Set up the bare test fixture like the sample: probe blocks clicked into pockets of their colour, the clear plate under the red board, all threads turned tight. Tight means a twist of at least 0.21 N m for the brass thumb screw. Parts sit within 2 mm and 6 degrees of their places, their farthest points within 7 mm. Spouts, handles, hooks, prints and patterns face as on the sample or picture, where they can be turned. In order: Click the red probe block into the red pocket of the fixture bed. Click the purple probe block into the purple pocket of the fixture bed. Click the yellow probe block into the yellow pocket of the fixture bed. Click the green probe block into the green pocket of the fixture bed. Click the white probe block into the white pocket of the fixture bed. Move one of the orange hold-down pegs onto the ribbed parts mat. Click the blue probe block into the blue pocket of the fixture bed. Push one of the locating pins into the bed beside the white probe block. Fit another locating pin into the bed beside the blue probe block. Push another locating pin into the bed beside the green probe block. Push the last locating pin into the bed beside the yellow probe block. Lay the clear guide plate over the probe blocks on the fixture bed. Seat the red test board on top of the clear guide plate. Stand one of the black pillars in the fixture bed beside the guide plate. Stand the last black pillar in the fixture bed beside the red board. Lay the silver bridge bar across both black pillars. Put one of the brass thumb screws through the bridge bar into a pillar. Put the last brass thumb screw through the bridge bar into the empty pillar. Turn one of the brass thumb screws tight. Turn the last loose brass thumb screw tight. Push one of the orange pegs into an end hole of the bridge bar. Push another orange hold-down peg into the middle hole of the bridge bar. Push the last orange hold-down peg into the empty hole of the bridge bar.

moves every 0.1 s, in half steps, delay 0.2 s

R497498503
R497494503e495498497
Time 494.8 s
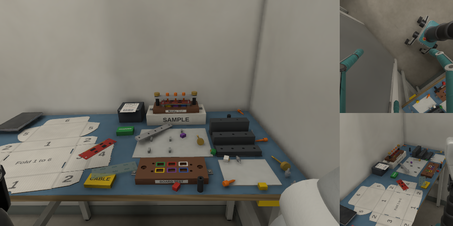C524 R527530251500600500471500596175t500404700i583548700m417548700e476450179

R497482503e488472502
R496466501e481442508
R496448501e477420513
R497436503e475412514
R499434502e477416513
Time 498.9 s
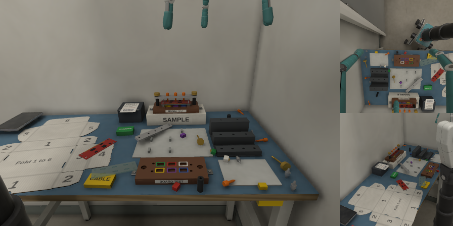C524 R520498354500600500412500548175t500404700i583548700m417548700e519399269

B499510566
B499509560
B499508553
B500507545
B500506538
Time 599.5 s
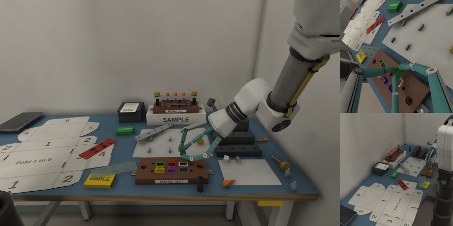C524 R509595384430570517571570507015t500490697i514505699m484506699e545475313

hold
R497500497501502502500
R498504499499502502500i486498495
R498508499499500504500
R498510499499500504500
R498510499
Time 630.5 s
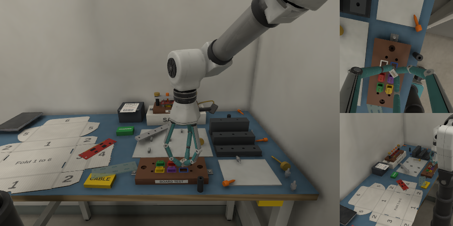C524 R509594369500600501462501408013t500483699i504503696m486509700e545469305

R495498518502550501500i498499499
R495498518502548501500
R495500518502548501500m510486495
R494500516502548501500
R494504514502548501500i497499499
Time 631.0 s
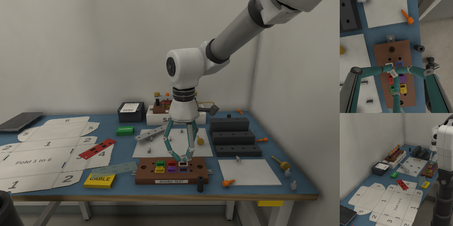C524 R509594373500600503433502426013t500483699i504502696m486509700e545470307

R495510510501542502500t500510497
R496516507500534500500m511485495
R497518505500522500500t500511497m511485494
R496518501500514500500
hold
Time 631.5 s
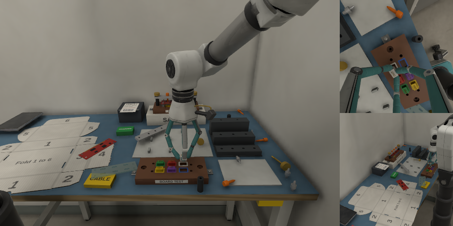C524 R509596376500600504414502449012t500483699i503502696m486509700e545470311

hold
R498500499
hold
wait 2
R499500496501500502500
R499502496501502502500
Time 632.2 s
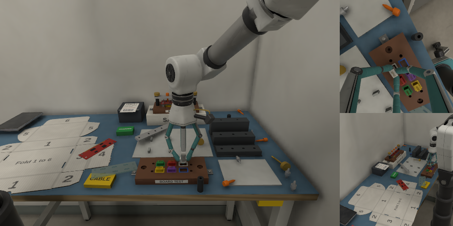C524 R509598376500600504412502453012t500483699i503502696m486509700e545471313

R499504496
R497504497501502502500
R497506497
R497506497
R497506497
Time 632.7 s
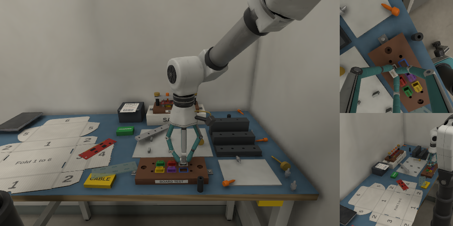C524 R509599376499600504411501454012t500483699i503502696m486509700e545471313

R498506499
R498504499
hold
hold
hold
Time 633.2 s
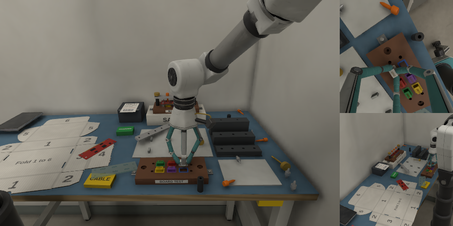C524 R509601376499600504411500454012t500483699i503502696m486509700e545472314

Rt500508498i499499499m509489496
Rt500503500m503496499
Rt500499500i501500500m499500500
Rt500499500i501501500m499501500
Rt500498500i502501501m499501500
Rt500498500i503502501m498501500
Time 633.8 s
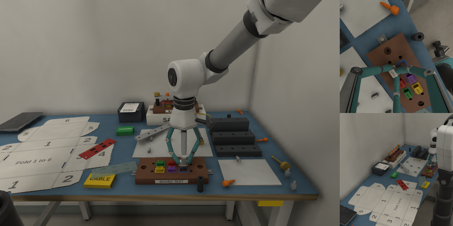C524 R509601376499600504411501454015t500482699i504502696m484510700e545472314

Rt500495500i507504501m496501500
Rt500494500i511506502m495501500
Rt500494500i511506502
Ri508504502m495502500
Rm495502500
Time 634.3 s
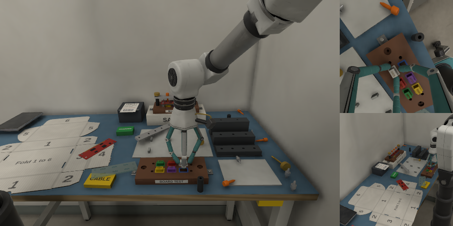C524 R509601375499600504411501454027t500476699i513508698m483510699e545472314

R496488499i502501501
R496478499t500501501i499499501m499501501
R496470501t500504500i496498500m502500501
R496470501t500505500
R497478503498500499500t500506500i495497500m504498500
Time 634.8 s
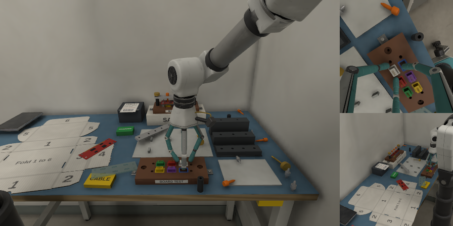C524 R509599376499600504411501454034t500474700i518510700m480511699e545471313

R498488507496500499500t500505500i496498500m504498500
R497496509495500497500t500505500i496498500m504498500
R497500509495500497500t500505500i496497500m504498500
R495508506t500505500i496498500m504498500
R497514503498500499500t500505500i496498500m504498500
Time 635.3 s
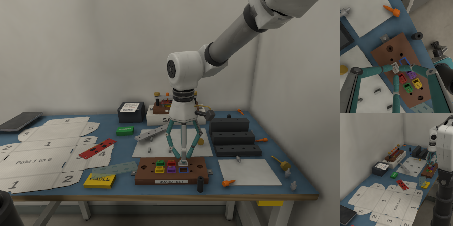C524 R509596377499600502411500454018t500483700i511507699m486508700e545471313

R498520499t500505500i496498500m504497500
R498524499t500505500i496497500m504497500
R499522496t500501500i500499500m504497500
R499526496t500502499i499499500m500499500
Rt500506498i494497498m505497499
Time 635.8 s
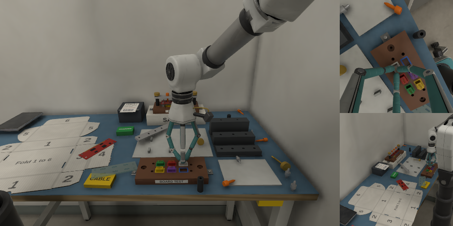C524 R508598378500600501411500454008t500488700i507504700m491506699e545472317

Rt500511497i488494496m510494497
R501520496t500514496i485492494m513492496
R499512496t500513496m512493496
R499496496t500510497i489494496m508496498
R496480495t500502499i498498499m498504501
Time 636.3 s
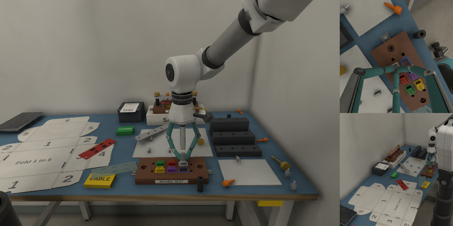C524 R509599378500600501411501454004t500489699i508505699m495501697e545472317

R496468495t500492500i509504500m489509502
R494462495t500489501i512505501m487510502
R497472497t500490501i511506501m489508501
R496484499m496503501
hold
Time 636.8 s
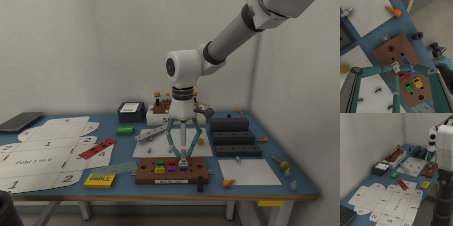C524 R509595378500600500411500454025t500481699i516509699m484509699e546471315

hold
hold
R504496507
R513496517
R523498529
R527498536
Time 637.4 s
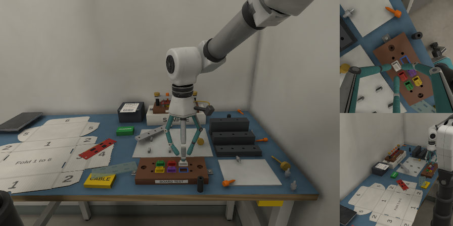C524 R509593378500600500411500454029t500479699i518510699m482511700e545471314

R527498536
R522498531
R514498519
hold
R501498502
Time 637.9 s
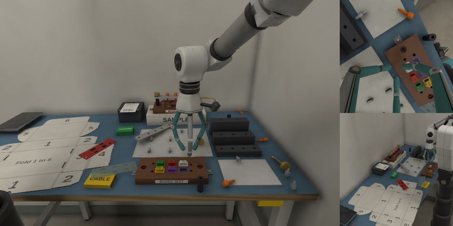C524 R515594385500600500411500454029t500479699i518510699m482511700e545472317

hold
hold
B500499503
B499496512
B498491526
B498486540
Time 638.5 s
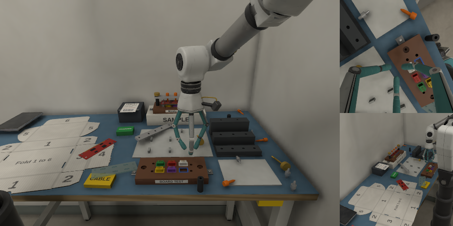C524 R515594386500600500411500454029t500479699i518510699m482511700e546472318

B498482551
B497478560
B497476568
B497475573
B498474575
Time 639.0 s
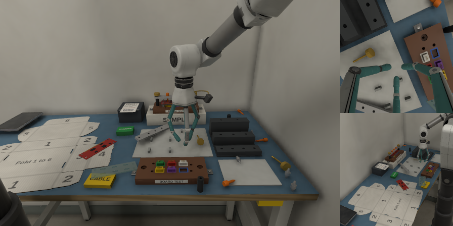C524 R510594402500600500420500440029t500479699i518510699m482511700e551472339

B497474575
B497476572
B498478565
B498481557
B498484547
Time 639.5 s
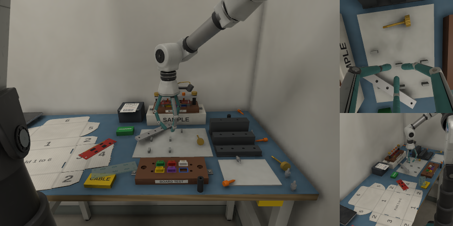C524 R497594427500600500439500421029t500479699i518510699m482511700e553472378

B498488535
B499492521
B500497509
hold
hold
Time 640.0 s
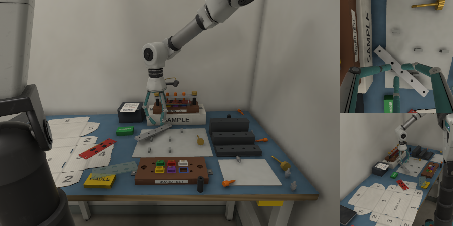C524 R486594440500600500452500412029t500479699i518510699m482511700e548472400

hold
hold
hold
hold
hold
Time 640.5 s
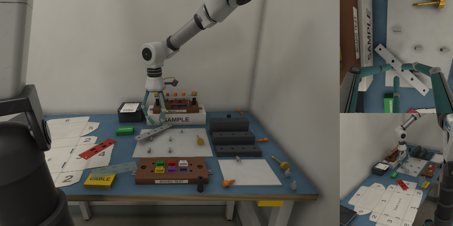C524 R485594440500600500453500412029t500479699i518510699m482511700e548472401

hold
hold
hold
R499486496
R499474496
R498454499
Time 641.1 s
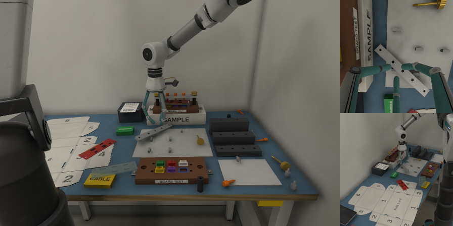C524 R485594440500600500453500412029t500479699i518510699m482511700e548472401

R499438498
R504424499502500499500
R513416502503502497500t500497500i502502500m497501499
R532416509507504494500t500492500i506504500m493503499
R552422520510508493500t500493500m494503500
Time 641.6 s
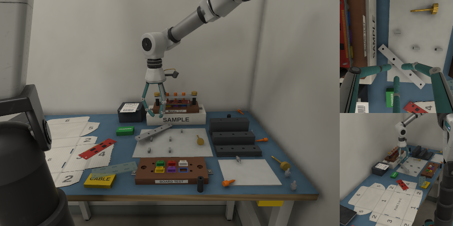C524 R486583440500600501453501412029t500479699i518510699m482511700e551470397

R578432531516510489500
R598442540519512488500
R612452546521514485500e534490431
R619464548521514485500
R622474551521514487500
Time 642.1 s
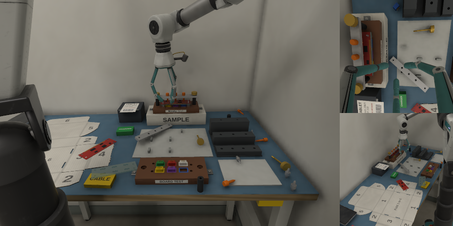C524 R500569447506599510448512416043t500472699i524514699m476514700e557466386

R624482552521512487500
R624490550521512487500e517496453
R626496550521512487500
R624504550522512489500
R624512552520512490500
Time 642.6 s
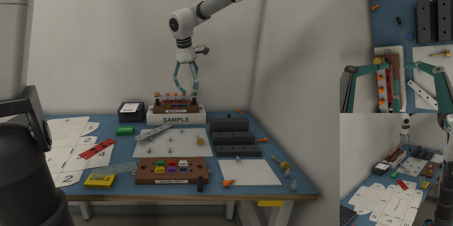C524 R526565458516596523442528424043t500472699i524514699m476514700e562464374

R624520550520512490500
R622526551520510490500e501504498
R622534551522510489500e499508504
R619540550522510491500e498514513
R617548548522510491500
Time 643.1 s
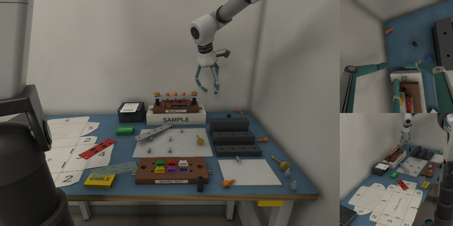C524 R552569470525591534438542433043t500472699i524514699m476514700e563464370

R612554548522510491500
R609562544524510491500
R605568544524510491500
R597574538522510491500
R584572535520510492500
